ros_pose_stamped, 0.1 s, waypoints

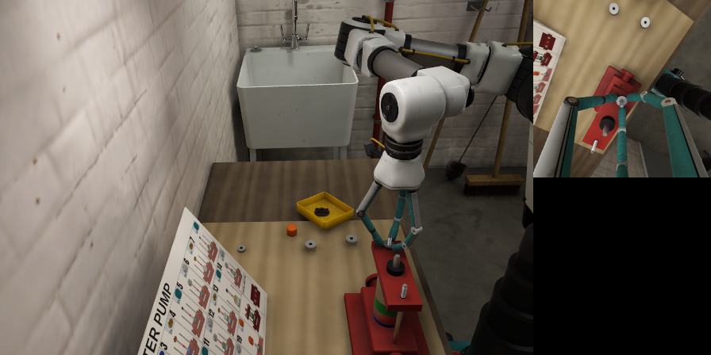R 382 102 213, 0 0 -100, -100 -2 0, 21, tips 0 -17 199, 14 8 199, -15 9 199. Camera 560 731 788, 7 -83 -56, -100 -5 -5
pose: {position: {x: 0.3821, y: 0.1020, z: 0.2129}, orientation: {x: 0.713, y: -0.701, z: 0.000, w: 0.001}}
gripper: {position: 0.0207}
thumb: {thumb_x: 0.0000, thumb_y: -0.0170, thumb_z: 0.1993}
index: {index_x: 0.0140, index_y: 0.0082, index_z: 0.1993}
middle: {middle_x: -0.0147, middle_y: 0.0086, middle_z: 0.1991}

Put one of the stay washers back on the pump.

pose: {position: {x: 0.3834, y: 0.1011, z: 0.2430}, orientation: {x: 0.713, y: -0.701, z: -0.001, w: 0.000}}
gripper: {position: 0.0300}
thumb: {thumb_x: 0.0000, thumb_y: -0.0230, thumb_z: 0.1993}
index: {index_x: 0.0200, index_y: 0.0112, index_z: 0.1993}
middle: {middle_x: -0.0197, middle_y: 0.0116, middle_z: 0.1991}
